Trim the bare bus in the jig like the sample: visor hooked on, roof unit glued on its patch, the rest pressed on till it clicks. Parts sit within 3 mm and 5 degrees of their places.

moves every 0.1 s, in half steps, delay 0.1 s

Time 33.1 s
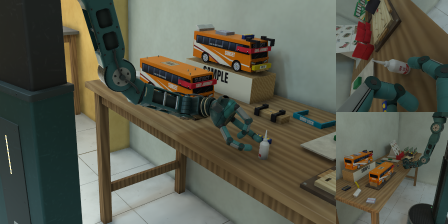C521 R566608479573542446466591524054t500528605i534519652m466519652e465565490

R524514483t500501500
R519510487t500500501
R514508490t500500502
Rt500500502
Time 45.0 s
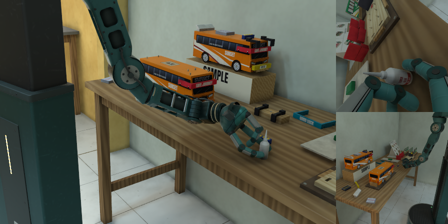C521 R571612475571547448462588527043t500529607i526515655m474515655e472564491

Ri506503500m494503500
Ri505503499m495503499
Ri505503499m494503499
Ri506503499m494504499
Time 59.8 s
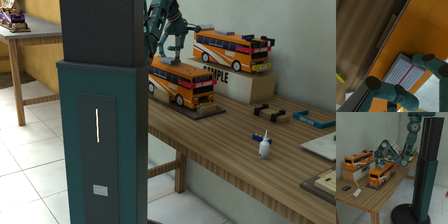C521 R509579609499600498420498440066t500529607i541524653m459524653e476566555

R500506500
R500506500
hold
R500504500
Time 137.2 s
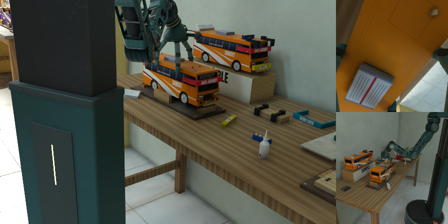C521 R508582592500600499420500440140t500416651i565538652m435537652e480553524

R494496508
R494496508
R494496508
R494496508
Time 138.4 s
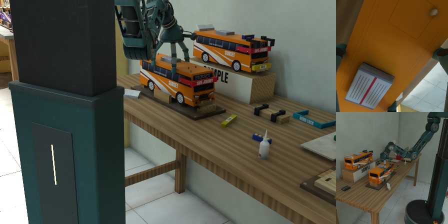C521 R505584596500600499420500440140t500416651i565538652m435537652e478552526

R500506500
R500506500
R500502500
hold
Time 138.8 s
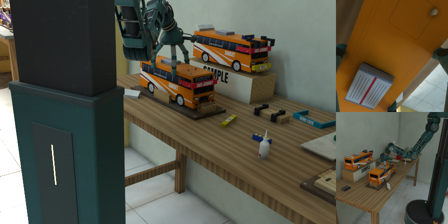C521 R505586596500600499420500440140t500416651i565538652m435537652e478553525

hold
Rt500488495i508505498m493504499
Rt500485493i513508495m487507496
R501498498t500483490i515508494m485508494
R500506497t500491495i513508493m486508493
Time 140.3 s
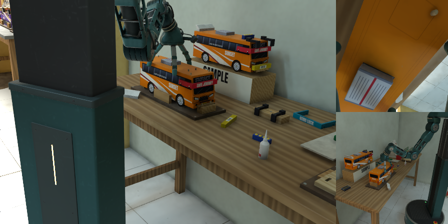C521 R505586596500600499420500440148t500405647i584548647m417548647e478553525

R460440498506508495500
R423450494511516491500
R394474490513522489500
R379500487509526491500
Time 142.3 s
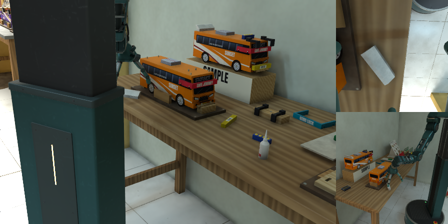C521 R459604598500600501401500485148t500405647i583548647m417548647e456548531

Ri485492507m508496504
Rt500505503i485491506m506497502
Rt500504502i485491505
Ri485491503m504498500
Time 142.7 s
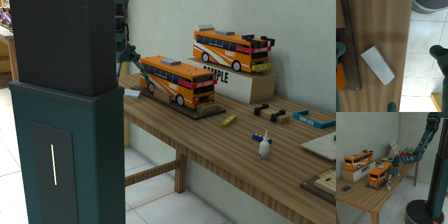C521 R459604598500600501401500485148t500411650i565538655m428542652e456548531

Rt500503501i485491503m504498500
Rt500505501i485491501m504498500
Rt500507501i485491500m505497500
Rt500508501i485491499m505497500
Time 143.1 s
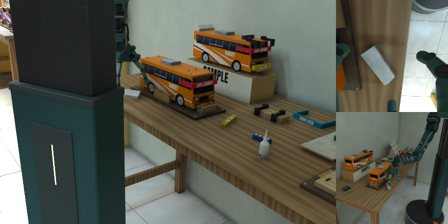C521 R459604598500600501401500485126t500417652i546527658m433539652e456548531

Ri485491499m505497500
Ri485491497
Ri485491496m501499500
Ri486492496
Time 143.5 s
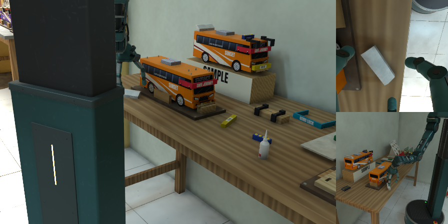C521 R459604598500600501401500485103t500423652i528516656m438536652e456548531

Rt500499500i486492494
Rt500498500i486492494
Rt500497500i487492493
Ri487493492
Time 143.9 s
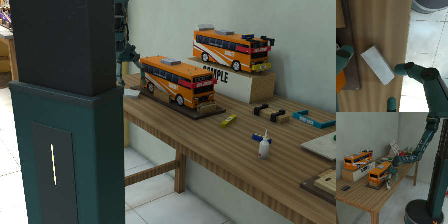C521 R459604598500600501401500485091t500422652i510506649m438536652e456548531

Ri488493491
Ri488493491
Ri489494490
Ri492496492
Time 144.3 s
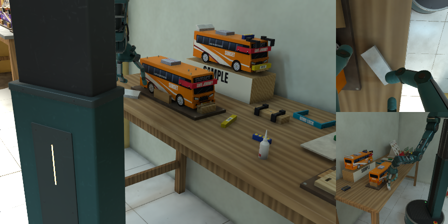C521 R459604598500600501401500485088t500420652i495497639m438536652e456548531

hold
hold
R500512500
R500524500497500500500
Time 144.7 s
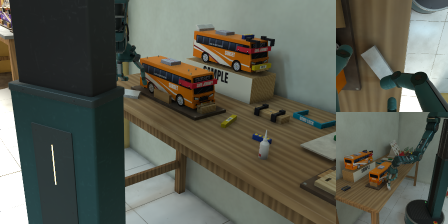C521 R459604598500600501401500485092t500420652i490494633m438536652e456548531

R500532500
R500536500
R500536500
R500532500
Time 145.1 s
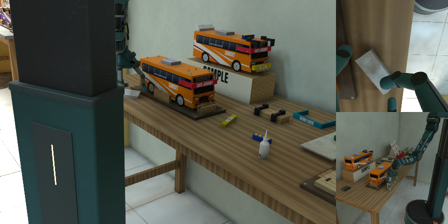C521 R459611598500600499401500485092t500420652i490494633m438536652e456548531

R500526500
R501518498
R501510498
hold
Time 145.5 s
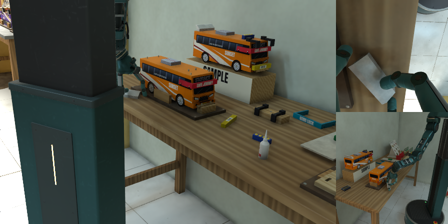C521 R459616598500600499401500485092t500420652i490494633m438536652e456547532

R500500500500502500500
hold
hold
Rt500511500i521512519m503498500
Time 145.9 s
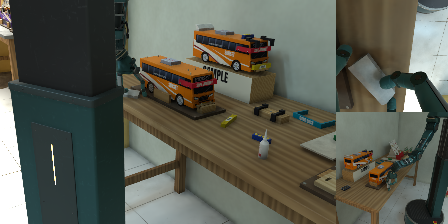C521 R459616598500600500401500486092t500420652i490494633m438536652e456547532

Rt500517500i520511520m505497500
Rt500515500i515509515
Rt500512500i503502505m505497500
Rt500510500i498499501m505497500
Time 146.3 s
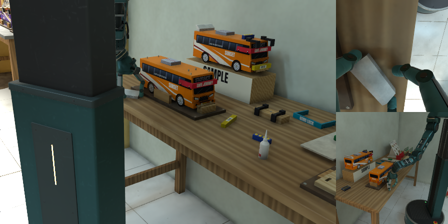C521 R459616598500600500401500486076t500437653i508505652m443533652e456547532

Rt500503500i496498500m501500500
Rt500511500i490494494m513492501
Rt500520498i481489485m527484499
Rt500529496i476486478m538478495
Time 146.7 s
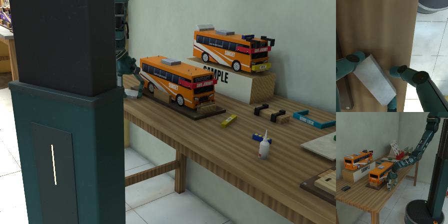C521 R459616598500600499401500486067t500441653i501500649m443533652e456547532

Ri484491485
Ri495497496
Ri502501503m537480495
Ri503502504m537480495
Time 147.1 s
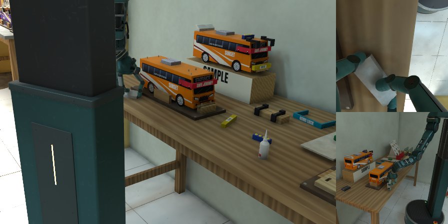C521 R459616598500600499401500486078t500443652i483490634m444532652e456547532

R500496500
R499476502500498500500t500526496i501500500m537480495
R499450504500496500500m537480495
R499422509496484499500i499500499m537481495
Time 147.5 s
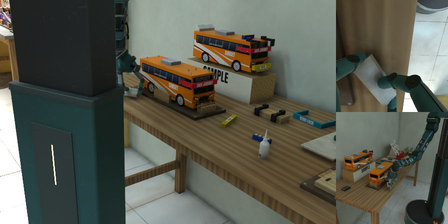C521 R459613598500600500401500485076t500442652i485491636m444532652e456547532

R498404516491470499500m537481495
R501392526488458499500m537481495
R509390529486450499500m537481495
R525394530486448502500i500500501m537481495
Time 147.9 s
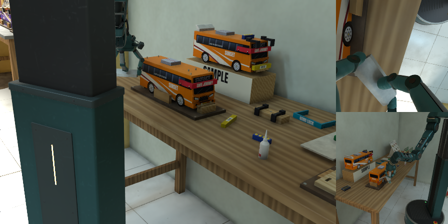C521 R459591602501600493408499461077t500442652i485491636m444532652e456545535

R545404533488450506500m537481495
R566426545494452508500m537482495
R583452560503452510500i500500499m537482495
R588466566509450509500m537482495
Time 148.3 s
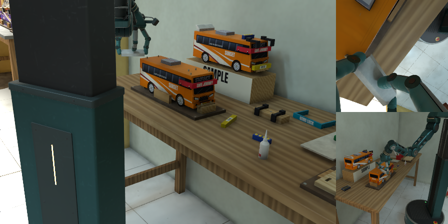C521 R470573611501599487429492430077t500442652i485491637m444532652e461537543

R588474566513448507500m538482495
R577494558513454502500i500500501m538482495
R559518545513462499500m538482495
R533534526508478499500m538482495
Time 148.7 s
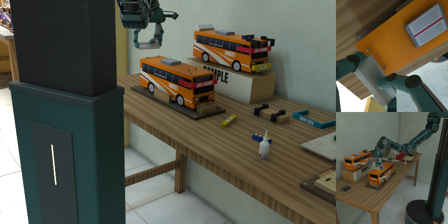C521 R487570624501600495458496409077t500442652i485491636m444532652e473531548

R511538508506492499500i500500499m538483495
R500528500m538483495
Rm538483495
Ri500500501m538483495
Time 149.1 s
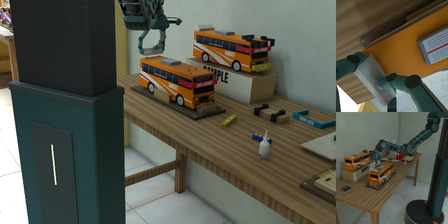C521 R490576627501600498464499407077t500443652i485491636m444532652e476532547

Rm538483495
Rm538483495
R498504499502500501500i500500499m538483495
R500508497m538484495
R501508498500500503500m538484495
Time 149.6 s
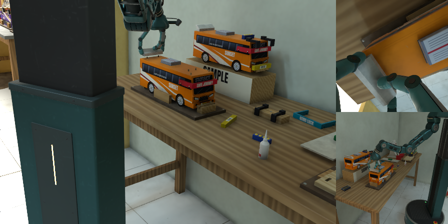C521 R490577626501600499464499407077t500443652i485491636m444532652e476533547

R500508500i500500501m539484495
R500508500m539484495
R500508500m539484495
R501508498m539484495
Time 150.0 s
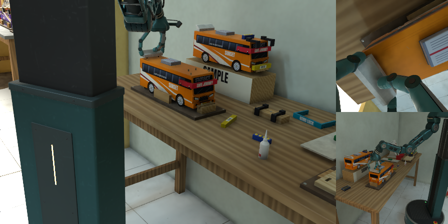C521 R490578627500600499464499407077t500442652i485491637m444532652e476533546

R500506500i500500499m539485495
R498504499m539485495
R498504499m539485495
R500506500m539485495
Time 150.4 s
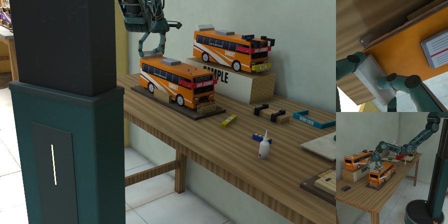C521 R490579626500600499464499407077t500442652i485491636m444532652e476534546

R500508500i500500501m539485495
R501510498m539485495
R500512497m539485495
R500514497m539486495
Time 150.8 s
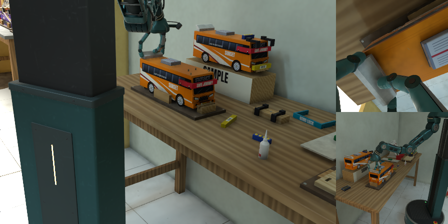C521 R490580627500600500464500407077t500442652i485491637m444532652e476534546

R500514497i500500499m539486495
R500516497t499527497m539486495
R498518499t499527497m539486495
R498520499m539486495
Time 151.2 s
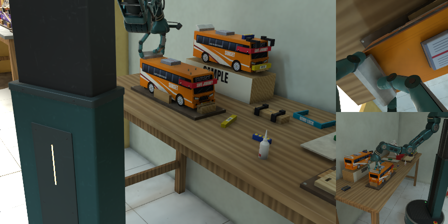C521 R490580627499600501464500407077t500442652i485491636m444532652e477534546

R500502503500500500500i500500501m539486495
R500502500498500499500m539486495
Rt499527496m539487495
R500504500t499527496i500500499m540487495
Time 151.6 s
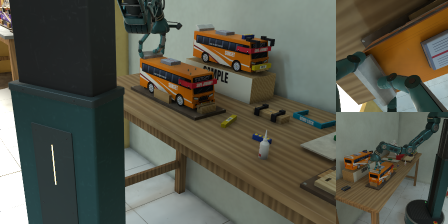C521 R490580627499600501464501407077t500442652i485491637m444532652e477535545

Rt499527496m540487495
Rm540487495
Rt499522498i502501501m534489497
R500504497496500499500t500486499i506504502m493504500
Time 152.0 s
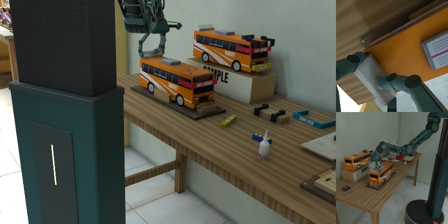C521 R490580627499600501464501407077t500442652i485491636m444532652e476534545

R500504497t500481497m492505499
Rt500479496i505503501m490506499
Rt500490498i502501498
Rt500504502i500500497m497502501
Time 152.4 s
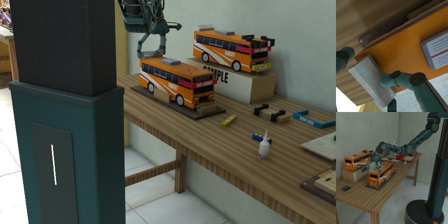C521 R490580626500600499464499407092t500422649i491495637m436537652e476534546

Rt500510503i499499496m500500501
Rt500509502
Rt500505501
Ri500500499
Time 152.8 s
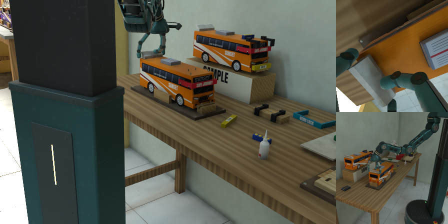C521 R490580626500600499464499407088t500432652i489494633m435538652e476534546

hold
hold
R505474496500502500500
R517450490497508500500
R548456468491524506500
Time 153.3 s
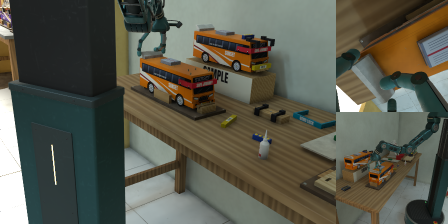C521 R491577626500600499463499407087t500432652i489494632m435538652e476534546

R578476440486540512500
R595492420484552515500
R599504411482560514500
R597510407482564512500
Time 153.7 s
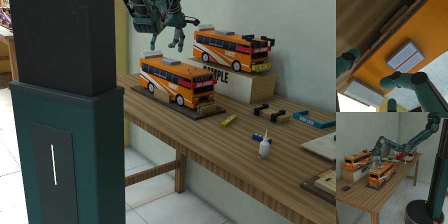C521 R507572612489599491436486424087t500432652i490494632m435538652e485534544

R592510406485564511500
R592512404486566509500
R592512404486568505500
R593512405488570499500
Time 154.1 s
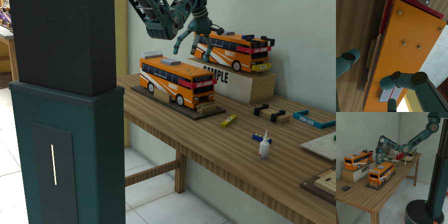C521 R527574591476596489410474465087t500432652i490494632m435538652e496537537

R593514405489568495500
R591518405490562490500
R586524404489558487500
R575532399489556487500
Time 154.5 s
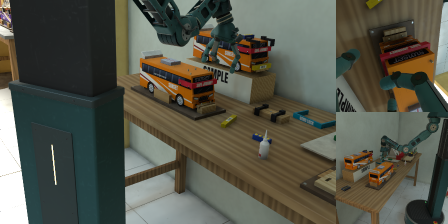C521 R547578571476597495404477515087t500432652i490494632m435538652e505540529

R567538393488554489500
R560542390489552492500
R556542388490554490500
R556534385491556489500
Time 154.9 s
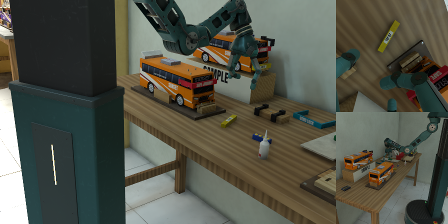C521 R562586548481598496417486554087t500432652i490494632m435538652e510545518

R556526385494558488500
R557520383495558484500
R556518385496558482500
R549524397496552482500
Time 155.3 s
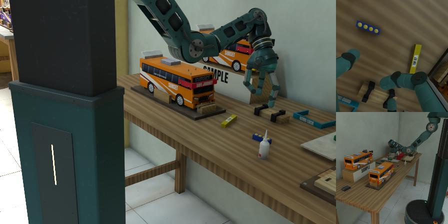C521 R575592522491600499447496585087t500432652i490494632m435538652e515548507

R540532413496544485500
R525538444498528489500
R513538472497514493500
R503526490
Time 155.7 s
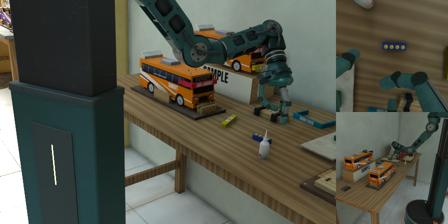C521 R583599506500600499473501596087t500432652i490494632m435538652e517549499

hold
hold
hold
Rt500516500i505503507m506496500
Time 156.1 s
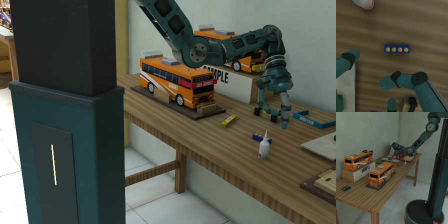C521 R583601506501600498474502596087t500432652i490494632m435538652e517549498

Ri511506510m513493502
Ri511506510m513493502
Rt500503500i512507509m511494501
Ri512507508m508496499
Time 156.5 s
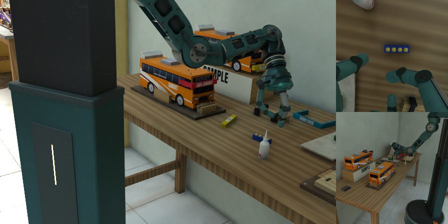C521 R583601506501600498474502596060t500448653i499500642m447531654e517549499

Ri512507507m506497499
Ri511507505m504498499
Ri511506504
Ri510506503
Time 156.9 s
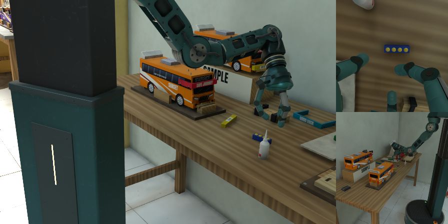C521 R583601506501600498474502596064t500448653i514508650m454527653e517549499

Ri510506502
Ri510506501
Ri510506501
Ri510506501
